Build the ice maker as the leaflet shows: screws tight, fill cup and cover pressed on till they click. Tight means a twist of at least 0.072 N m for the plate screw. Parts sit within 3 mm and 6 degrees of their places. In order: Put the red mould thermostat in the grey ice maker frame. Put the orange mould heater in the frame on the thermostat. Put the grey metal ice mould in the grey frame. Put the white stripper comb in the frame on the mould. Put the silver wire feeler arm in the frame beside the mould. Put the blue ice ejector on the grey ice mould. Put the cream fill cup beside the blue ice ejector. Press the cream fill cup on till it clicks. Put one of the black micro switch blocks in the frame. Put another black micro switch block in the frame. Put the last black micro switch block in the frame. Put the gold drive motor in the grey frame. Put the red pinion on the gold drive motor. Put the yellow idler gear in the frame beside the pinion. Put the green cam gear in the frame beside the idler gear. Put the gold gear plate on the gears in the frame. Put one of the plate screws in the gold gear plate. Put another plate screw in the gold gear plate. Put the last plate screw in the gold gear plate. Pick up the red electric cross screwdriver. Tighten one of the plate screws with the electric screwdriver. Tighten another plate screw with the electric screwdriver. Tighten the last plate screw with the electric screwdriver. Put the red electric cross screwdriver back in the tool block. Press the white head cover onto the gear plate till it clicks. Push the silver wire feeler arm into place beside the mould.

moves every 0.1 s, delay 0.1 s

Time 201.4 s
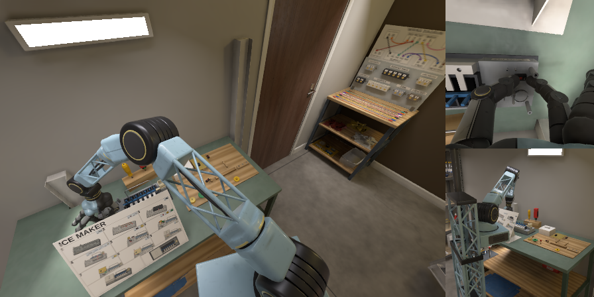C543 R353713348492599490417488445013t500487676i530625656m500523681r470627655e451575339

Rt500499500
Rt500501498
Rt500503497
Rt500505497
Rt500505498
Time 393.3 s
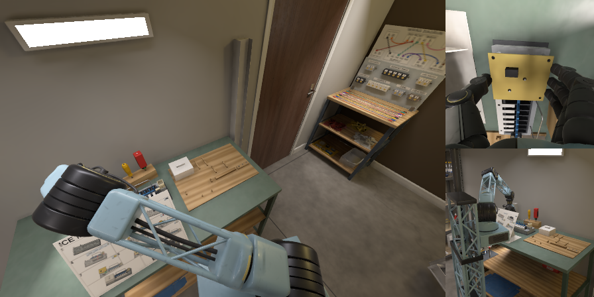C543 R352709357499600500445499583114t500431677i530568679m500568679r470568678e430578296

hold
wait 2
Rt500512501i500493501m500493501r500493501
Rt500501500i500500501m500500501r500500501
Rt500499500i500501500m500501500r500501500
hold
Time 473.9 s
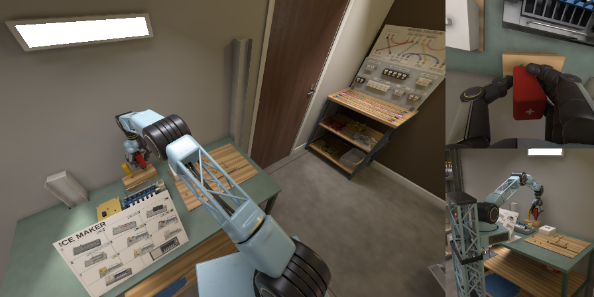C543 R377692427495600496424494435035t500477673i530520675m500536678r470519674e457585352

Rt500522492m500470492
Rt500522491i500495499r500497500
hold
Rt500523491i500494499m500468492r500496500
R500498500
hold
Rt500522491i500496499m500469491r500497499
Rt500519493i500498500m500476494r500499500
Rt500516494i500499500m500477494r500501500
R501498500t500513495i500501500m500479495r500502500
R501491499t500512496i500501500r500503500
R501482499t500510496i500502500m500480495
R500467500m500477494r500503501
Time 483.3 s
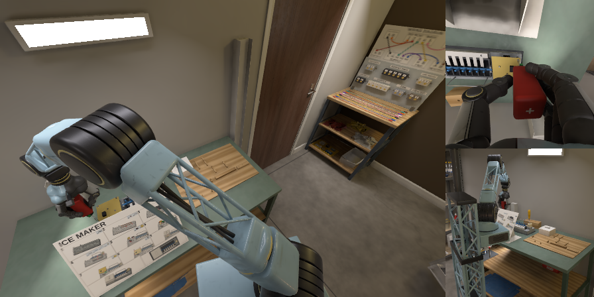C543 R350672342493600495419491443036t500476675i530519677m500536679r470519677e450550305

hold
R501504500
R501504500500501500500
hold
hold
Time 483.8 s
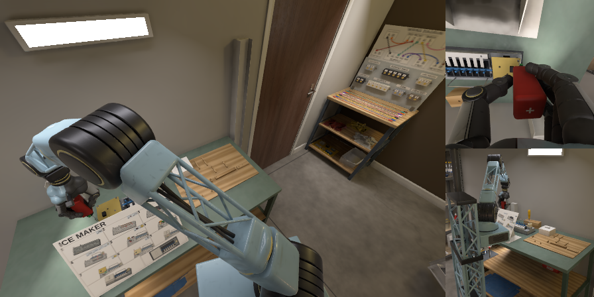C543 R350672342493600495418491443036t500476675i530519677m500536679r470519677e450550305

R499505501499501499500
hold
hold
R501504501500501500500m500477493
R500499500500500500500r500500499
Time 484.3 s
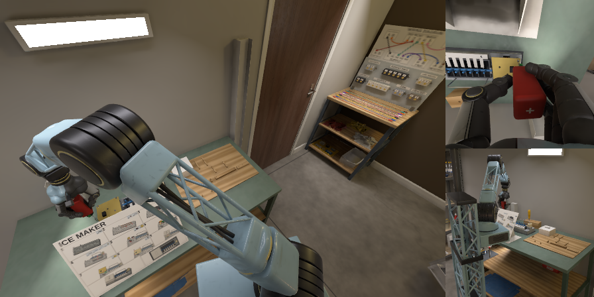C543 R350672342493600495418491444036t500476675i530518677m500535679r470520677e450551305

hold
hold
Rt500509497i500507501m500478494
hold
Rt500512496i500506501m500476493r500498500
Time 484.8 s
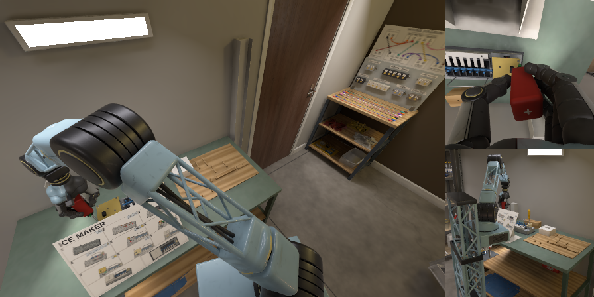C543 R350672342494600495419492442037t500474675i530517676m500534679r470521676e450551305

R500500500500501501500t500514495i500503501
R500500501500496501500t500515495i500502501m500475493r500497500
R499499501500490500500m500475492
R499499500500488500500r500498499
R498499500500490500500t500515495i500500501m500474492r500498499
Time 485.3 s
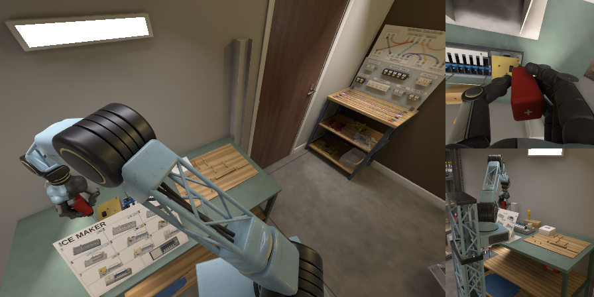C543 R350672342494600494425492434036t500475675i530519677m500534679r470519676e450551307

R500495500
R500492500
R501491501499500501500t500514496i500501500m500476493r500499500
R501493501t500513496m500478494
Rt500512496i500502500r500500501
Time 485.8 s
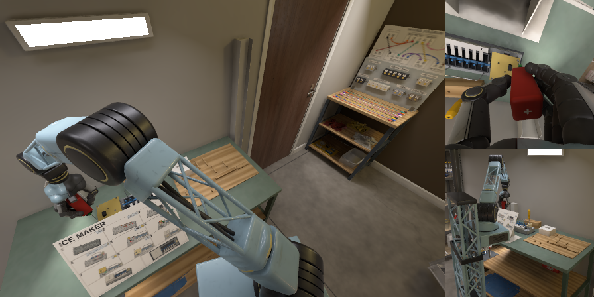C543 R350670342494600494429492430036t500474675i530518677m500534679r470519676e451551308

Rm500479494r500501500
Rt500511496
R501498500t500511497i500503501
Rm500478494
Ri500502501m500477494
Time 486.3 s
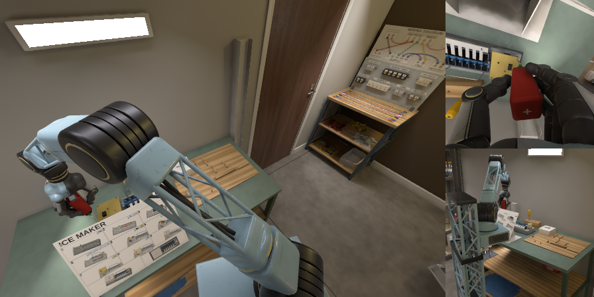C543 R350669342494600493429491430037t500474676i530519677m500534679r470519676e451551308

hold
R500495501m500479494
R499489503i500502500m500481495r500502501
R493484511501500500500
R485483523t500510497m500482496
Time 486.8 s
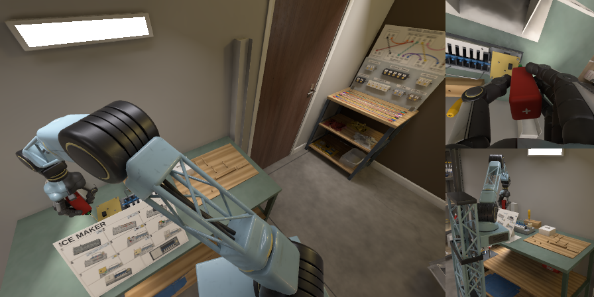C543 R350668342494600493429491430037t500474676i530519677m500534679r470519676e452550308

R478489533501500499500i500503501
R476495536502500499500t500509497
R479502532m500481495
R483504526m500482495
R489508519501500501500t500508497r500502500
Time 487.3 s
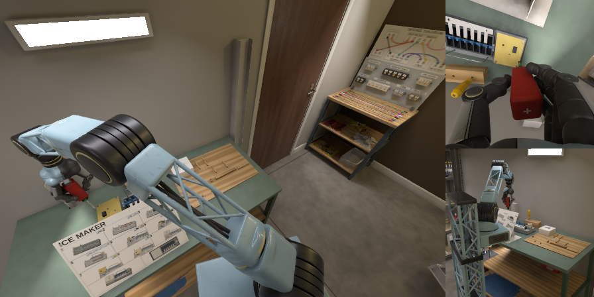C543 R340663357496600496429494429037t500474676i530520677m500534679r470520677e445563315

R493510511m500483496
R497509504m500482496r500503501
R499505501t500509497m500479494r500502501
R500502501t500511497i500501500m500478494r500501501
hold
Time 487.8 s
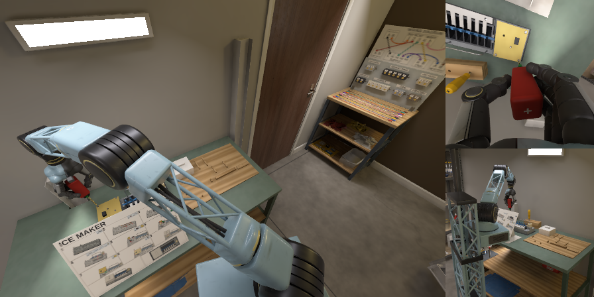C543 R336668362495600496429494429037t500474676i530520677m500534679r470520677e441570318

R501499500m500479494
Rt500510497m500482495r500502500
hold
Rt500508498i500502501m500483496r500503501
Rr500503501
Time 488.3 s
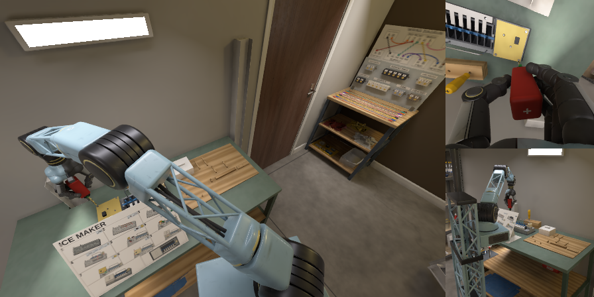C543 R336669363495600496429494429037t500474676i530520678m500534679r470520677e442570318

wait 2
R501500500499501500500t500507497i500503500m500484496
R500502500499501499500t500506498r500504501
R500503500m500485497
R500502499t500507498m500482496r500503501
Rt500510497i500501501m500480495r500502501
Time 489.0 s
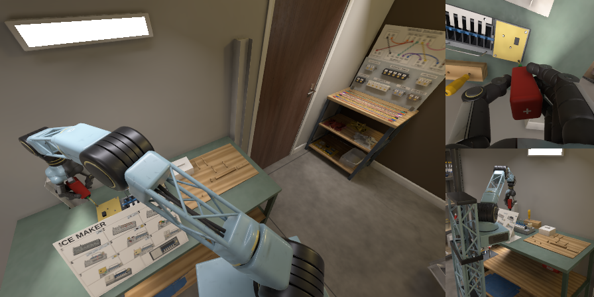C543 R336670362496600496429494430037t500474676i530521677m500534680r470520677e441572318

Ri500499500m500479494r500501500
Rm500480494
Ri500501500m500483496
hold
R501500500t500509497m500484496r500503501
R500502500m500483495
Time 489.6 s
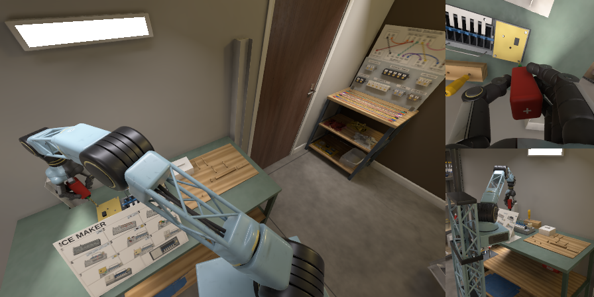C543 R336670362496600496429494430037t500474676i530521677m500534680r470520677e441572318

R500505500500501500500
R500505500
R501506500t500510497m500480495r500502500
R501506501499501500500t500511496i500499500m500479494r500501500
Rt500512496i500498500m500478494r500499500
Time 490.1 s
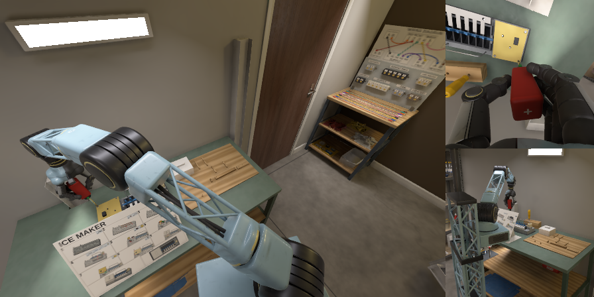C543 R336671363495600496428494431037t500474676i530521677m500534679r470520677e440572318

Rt500513496
Rt500514496i500498500m500477494
R500505499500501499500
Rm500479494
Rt500513496m500481495
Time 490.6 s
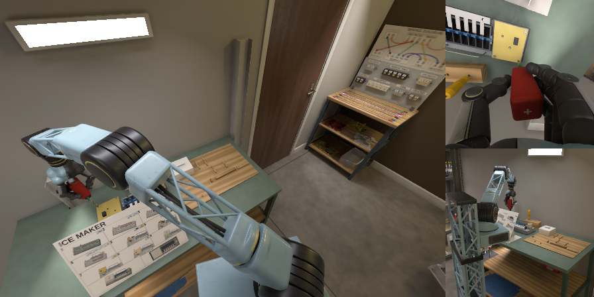C543 R335671363495600495427493432036t500474676i530520677m500534679r470520677e440573319

R502505500500501500500t500512496i500500499r500501500
Rt500511496
R501505499t500511497
R500505499500501499500t500512496m500478494
R500505499t500514495i500498500m500476493r500499500
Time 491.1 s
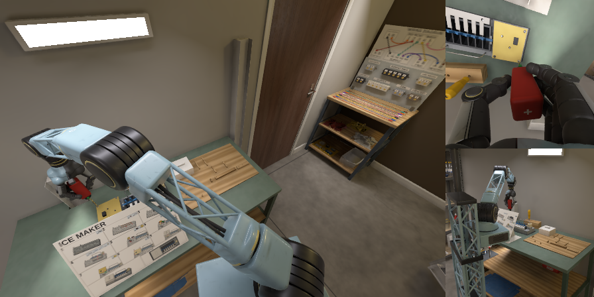C543 R336671363495600495426493433036t500474675i530520677m500534679r470520676e441572319

Rt500515495
Rt500516495r500498500
R500505499500501499500t500515495r500499500
Rm500477494
Rt500514495m500478494
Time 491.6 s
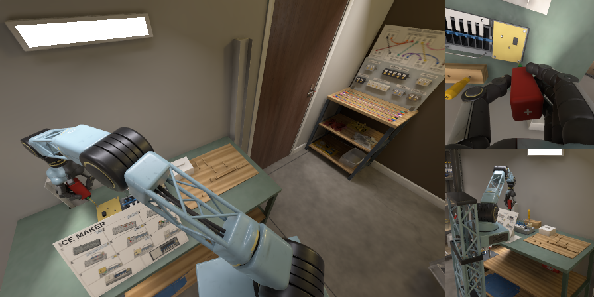C543 R335671362495600496425494434036t500475675i530520677m500534679r470520676e440573318

R502505501499501500500
R502505501
hold
R500505499500501499500t500513496i500499500r500500501
hold
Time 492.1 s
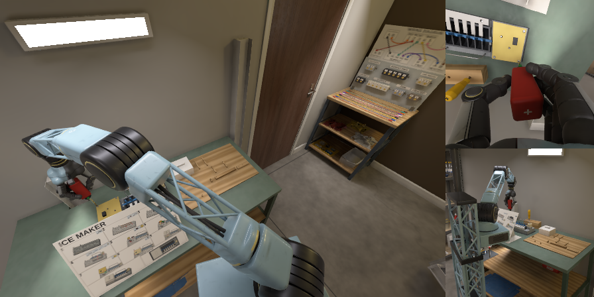C543 R336672363495600495424493435036t500475675i530520677m500534679r470520677e440573319

hold
Rt500512496m500480495
R500505499500501499500
R500506499t500511497i500501500m500481496r500501500
hold
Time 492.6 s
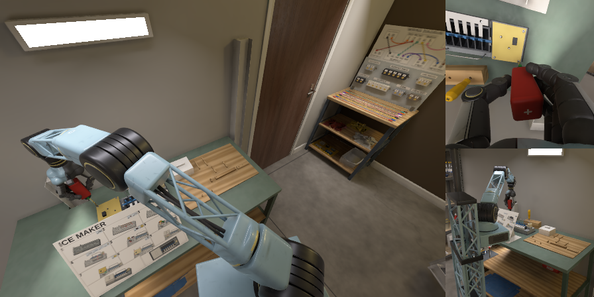C543 R335672363496600496424494436036t500474675i530520677m500534679r470520677e440573318

R502505501499501500500m500481495
Rm500478494
hold
R500506499500501499500
hold
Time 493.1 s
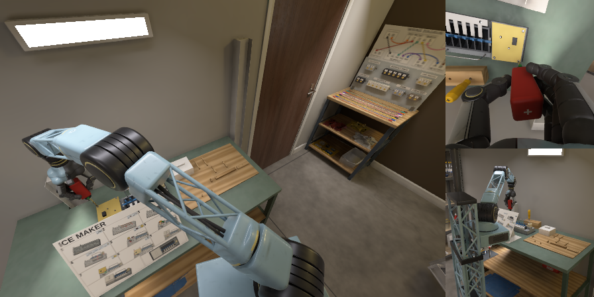C543 R335672363495600495423493437036t500474676i530520677m500534679r470520677e440573319

hold
hold
R502505499500501500500
hold
R500505499500501499500
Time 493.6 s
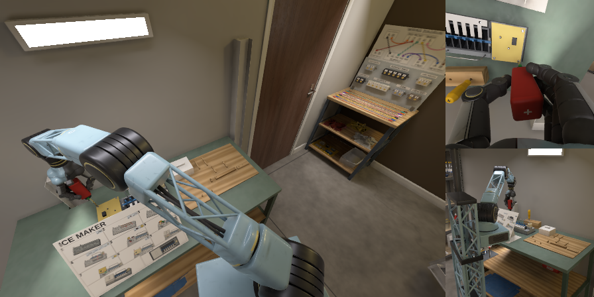C543 R336672363495600496422493438036t500474676i530520677m500534679r470520677e440573318

hold
R500506499500501499500
hold
R502505500499501500500
hold
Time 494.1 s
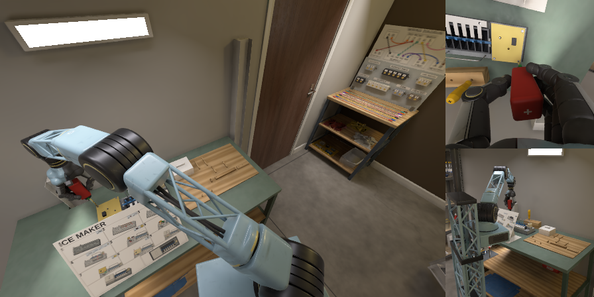C543 R335672363495600496421494439036t500474676i530520677m500534679r470520677e440573318

hold
R500506500500501499500
hold
R500499500500500500500
hold
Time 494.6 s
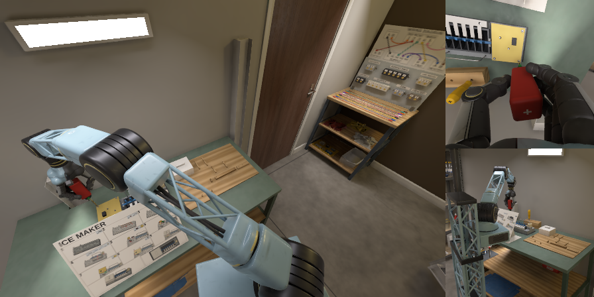C543 R336672363495600495422494438037t500474676i530520677m500534679r470520677e440573318

hold
hold
Rt500513496r500499500
Rt500512496m500482495
R499500499500497500500
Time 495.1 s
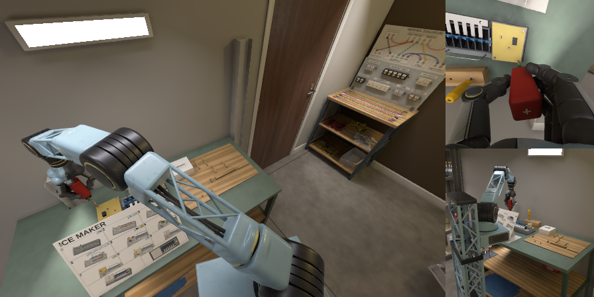C543 R336672363495600495423494437037t500474676i530519677m500534679r470520677e440573318

R499500500500491500500
R499500501499489500500t500511497i500502501m500480495r500501500
R500500501499490500500
R501496500500493500500
R500493499t500510497m500481495
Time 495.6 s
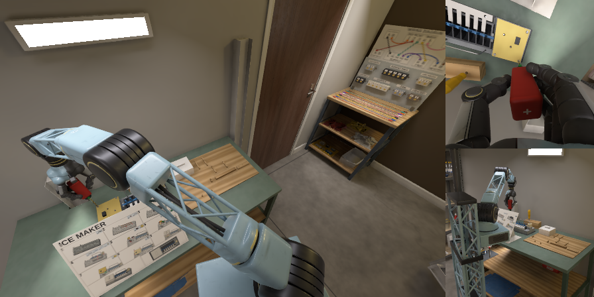C543 R335672363496600494433493426037t500474676i530520677m500534679r470520677e440575320

R500491499m500483496
R500492500
R501494500t500509497i500501500r500502500
hold
Rm500482495
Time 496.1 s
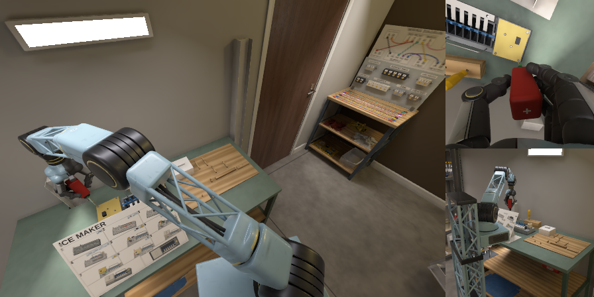C543 R335669363496600495434494425037t500474676i530520677m500534679r470520677e441574320

Rm500480495
hold
Rt500510497
hold
R501496501
R503491502
R509486505
R520484512
R529487518
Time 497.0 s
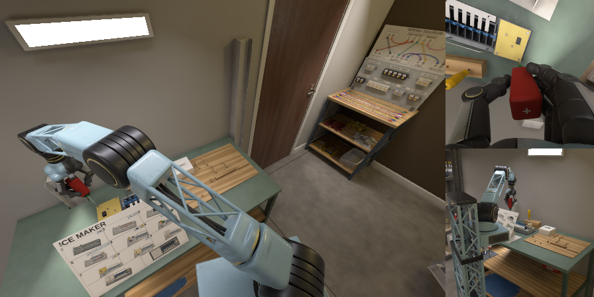C543 R337667364496600495434494425037t500474676i530520677m500534679r470520677e442571320

R535493522
R534499521
R528503517
R520506512
R512509508
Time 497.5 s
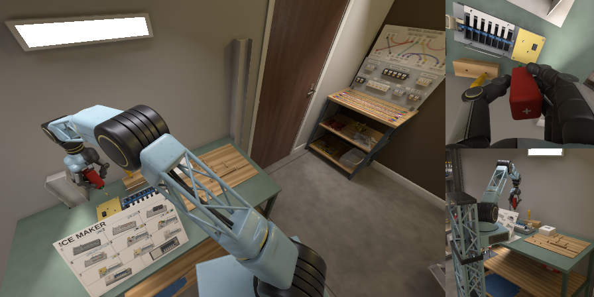C543 R351665373496600495434493425037t500474676i530520677m500534679r470520677e451560324

R507510504500500500500
R503507502
R502503500
hold
hold
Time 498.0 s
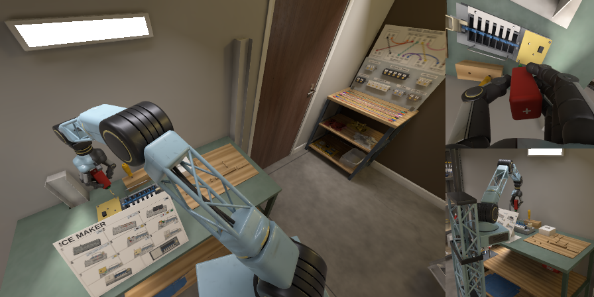C543 R355669375496600495434493425037t500474676i530520677m500534679r470520677e453560326

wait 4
R500501500500501500500
R500502500
R500503499
hold
hold
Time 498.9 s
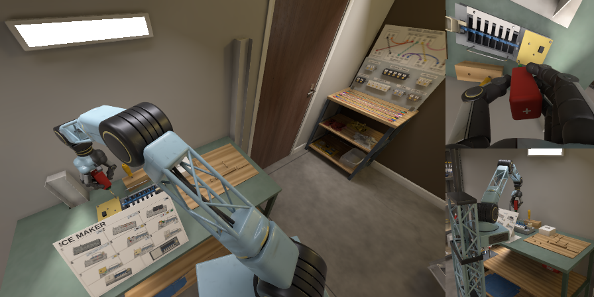C543 R355670375496600495433493426037t500474676i530520677m500534679r470520677e452560326

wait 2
R500499500
R500501500
R501504500
R501505499501501500500
R500506498
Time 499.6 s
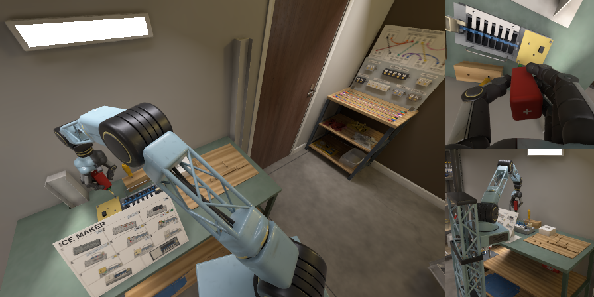C543 R355671375496600495433493426037t500474676i530520677m500534679r470520676e452561326

Rt500511497i500500499r500502501
R500505500
R501504501499501499500i500499500m500478494r500501501
Rt500512496i500499500
R500505500t500513496r500500501
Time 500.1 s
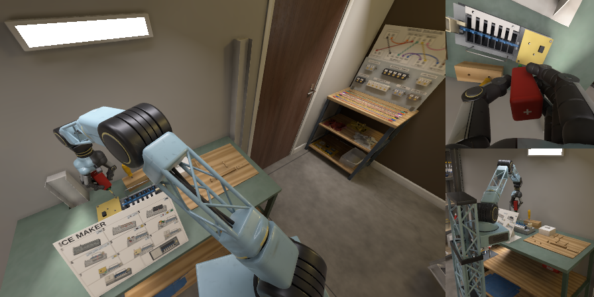C543 R354671375496600495432494427036t500474676i530520677m500534679r470520677e452561326

R501505499500501500500m500480495r500501500
Rt500512496m500481495
hold
R500504500500501499500
Rm500478494
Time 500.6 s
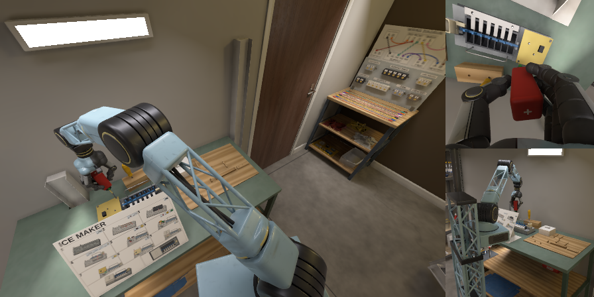C543 R355671375496600495431494428036t500474676i530520677m500534679r470520677e452561325

R501505499500501500500
hold
hold
R500504501499501499500
R500505500t500513496i500499500m500477494r500500501
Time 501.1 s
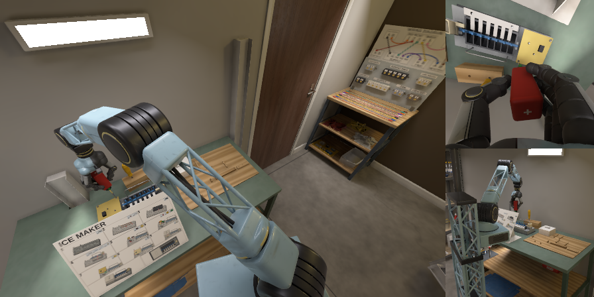C543 R355671375495600495431494428036t500474676i530520677m500534679r470520677e452560325

R500505499500501499500
hold
R501504499500501500500t500512496m500480495
hold
R501505500t500511497m500481495r500501500
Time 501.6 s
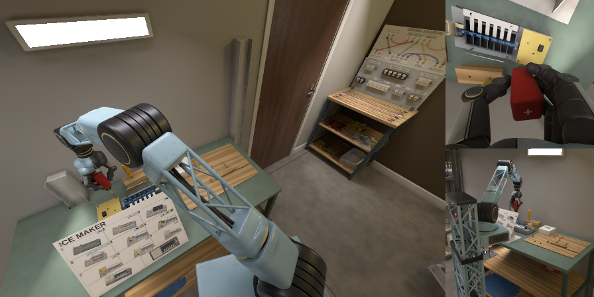C543 R355671375495600495429493429036t500474676i530520677m500534679r470520677e452560325

R500505499500501499500
Rt500510497i500500499
R500505499500501499500i500501500m500480495
hold
Rt500512496i500499500m500478494
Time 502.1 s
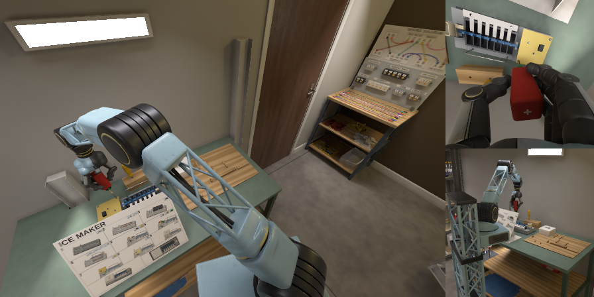C543 R354672375496600496429494430036t500474676i530520677m500534679r470520677e451561325

R501505500499501500500
hold
R500504499500501499500
R500505499500501499500
hold
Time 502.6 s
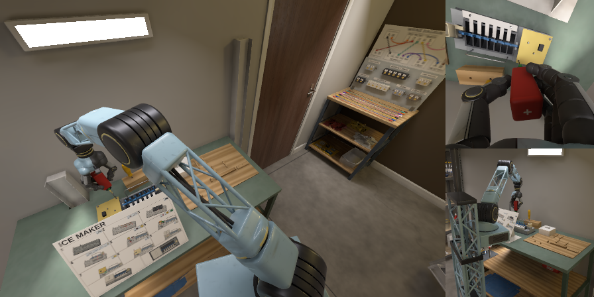C543 R354672375496600495428494431036t500474675i530520677m500534679r470520677e451561325

Rm500477494r500499500
R502504499500501500500t500513496
R501505498
R500505499500501499500
hold
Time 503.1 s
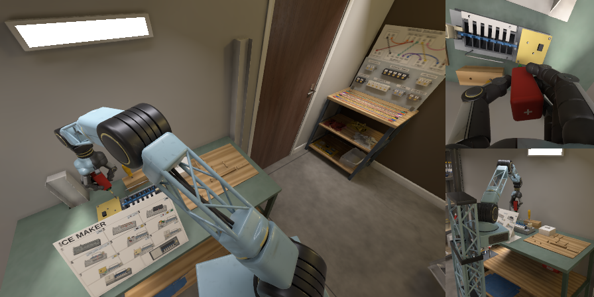C543 R354672375495600496427494432036t500474675i530520677m500534679r470520677e451561325

hold
R502504499500501500500
hold
Rt500512496m500479494r500501500
R500505500499502499500
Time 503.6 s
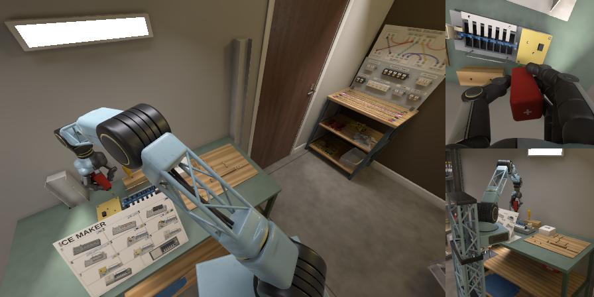C543 R354672375496600496426494433036t500474676i530520677m500534679r470520677e451561325

R500499500500500500500
Ri500501501m500481495r500499500
hold
hold
Rm500479494
R500500499500502500500
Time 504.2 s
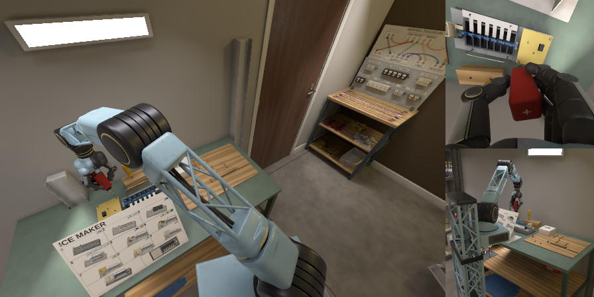C543 R355672375496600496428494431037t500473676i530519677m500534679r470520677e452561325

R500500500500497500500
R500500500500491500500
R500500500500489500500
R500499501500490500500
R500495501
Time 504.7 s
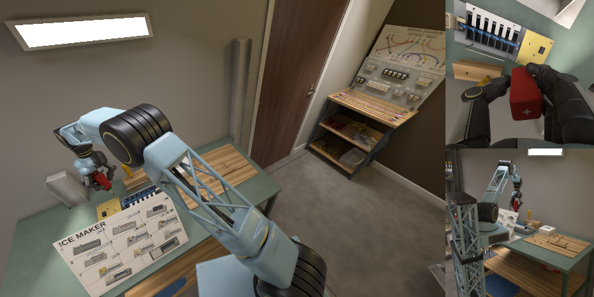C543 R354672375496600495437494422036t500474676i530520677m500533679r470519677e452561326

R500492501
R501490500
R501492500
Rt500512497r500501500
hold
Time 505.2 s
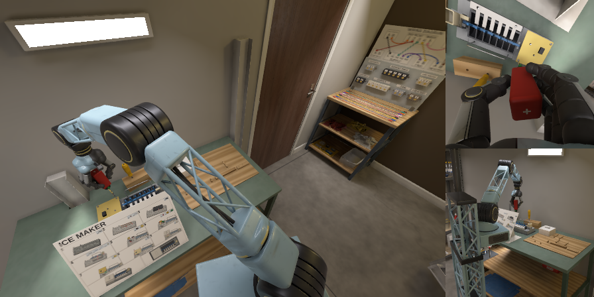C543 R354669375496600495439494421037t500473676i530520677m500533679r470519677e453561326

hold
Rm500482495
Rt500510497i500501500m500483496r500502501
Rt500509497i500502500
Rm500484496r500503500
R501495500t500508497i500502500
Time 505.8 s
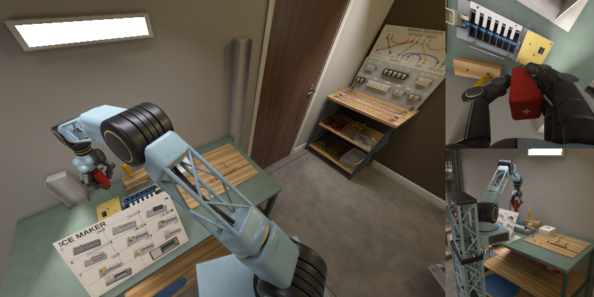C543 R354669375497600495439494421037t500473676i530520677m500534679r470520677e453561326

R502489502r500503500
R505484510500501500500t500509497i500501500m500480495r500502501
R510482522500503500500t500512496i500499500m500479494r500500501
R516485536500505500500t500514496m500478494r500499500
R521489547500508500500
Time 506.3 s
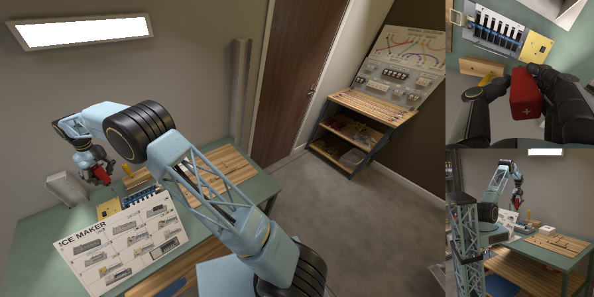C543 R356664379497600495438494422037t500474676i530520677m500534679r470521677e454559328

R524494554500511500500t500513496m500480495
R526496558500512500500t500511496m500482495
R526499558500512500500t500510497i500501500r500501500
R525502556500511500500m500483496
R522507548500510500500t500509497r500502500
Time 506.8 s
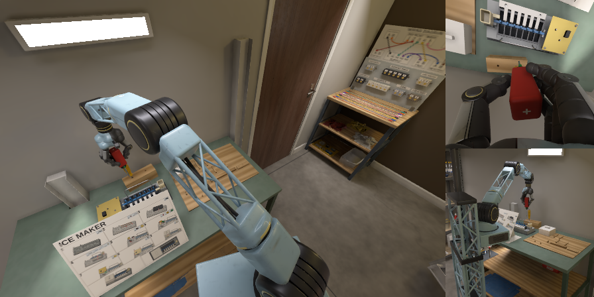C543 R369662408496600496424494435037t500474676i530520677m500534679r470520677e460566342

R517510541500508500500i500501500m500482495
R513513529501505500500m500481495
R510516521501503500500
R506517511t500511496m500479494r500501500
R503515506e496508502
